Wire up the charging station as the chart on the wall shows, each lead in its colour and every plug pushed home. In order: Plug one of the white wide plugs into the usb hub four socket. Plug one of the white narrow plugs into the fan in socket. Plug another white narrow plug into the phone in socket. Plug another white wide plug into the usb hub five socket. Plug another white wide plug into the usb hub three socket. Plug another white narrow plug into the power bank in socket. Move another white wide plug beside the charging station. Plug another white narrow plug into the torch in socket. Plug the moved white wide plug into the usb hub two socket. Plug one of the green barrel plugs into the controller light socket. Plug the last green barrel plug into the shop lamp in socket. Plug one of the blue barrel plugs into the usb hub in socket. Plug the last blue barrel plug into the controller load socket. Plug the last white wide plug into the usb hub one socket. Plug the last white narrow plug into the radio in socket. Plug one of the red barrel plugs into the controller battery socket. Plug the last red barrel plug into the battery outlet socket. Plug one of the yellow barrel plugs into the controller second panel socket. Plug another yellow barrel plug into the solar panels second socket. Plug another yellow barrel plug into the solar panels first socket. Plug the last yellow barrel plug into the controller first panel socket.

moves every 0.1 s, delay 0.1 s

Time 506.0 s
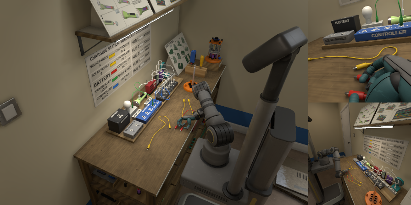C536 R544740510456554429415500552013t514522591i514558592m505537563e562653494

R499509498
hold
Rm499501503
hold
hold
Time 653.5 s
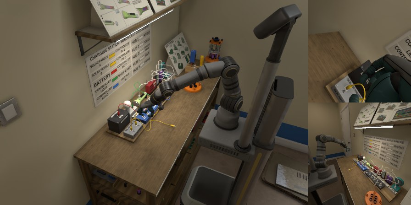C536 R488685479499600497403500523013t514521591i514557592m505536563e588614485

R502499500499500500500
hold
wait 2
R503501507497497501500
R507503513494494501500
R513506521490489501500
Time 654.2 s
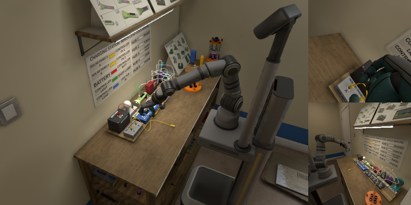C536 R489685479499600495403500522013t514521591i514557592m505536563e590613487

R516507527487486501500
R518508530485484501500
R518508532485483501500
R517508531485483500500
R517508531485483500500
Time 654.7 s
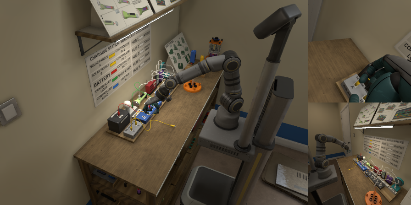C536 R496689488500597478400501504013t514521591i514557592m505536563e593611497

R517508530484483499500
R517509530484483499500
R517511530484482498500
R517513531485482497500
R517515531485483496500
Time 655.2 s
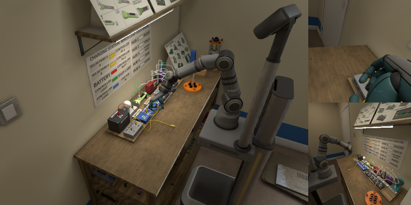C536 R504692500510590458402501479013t514521591i514557592m505536563e587613502

R518517531485483495500
R518520530486483494500
R518521530486483493500
R518522530487483492500e464534525
R518522530487483492500
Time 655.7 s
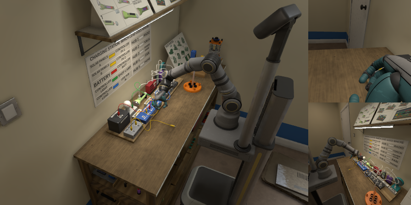C536 R512699512528579445411500455013t514521591i514557592m505536563e572621511

R519524530487483491500
R518526529487483491500
R517535527489485491500
R515544523491487492500
R510549515494491494500
